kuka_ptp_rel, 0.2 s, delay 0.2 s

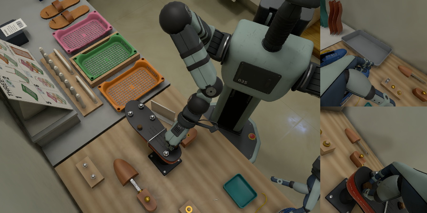R joints 148 18 43 130 60 4 30, 453 -169 189, 2 -1 -100, 92 -38 2, 7, tips 12 25 105, 13 52 106, 6 36 62, -9 34 55. L joints 145 50 65 111 57 -8 36, 529 157 355, 24 -75 -61, -78 -52 33, 81, tips 13 10 103, 18 -89 104, 3 -89 105, -11 -90 102. Torso joints 675. Base. Camera 775 -75 1093, -43 -21 -88, -43 90 0

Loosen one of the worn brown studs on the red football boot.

R: PTP_REL {A1 0.15, A2 0.68, A3 -0.15, A4 0.39, A5 -0.49, A6 0.61, A7 -1.32}
R: GRIP(0.0)
R: SET_thumb({thumb_x 0.6, thumb_y 9.5, thumb_z -3.0})
R: SET_index({index_x 1.5, index_y -8.5, index_z -3.1})
R: SET_middle({middle_x 0.0, middle_y -0.5, middle_z -2.6})
R: SET_ring({ring_x 0.0, ring_y 0.0, ring_z -2.3})
L: PTP_REL {A1 0.02, A2 -0.03, A3 0.02, A4 0.03, A5 0.02, A6 0.01, A7 0.05}
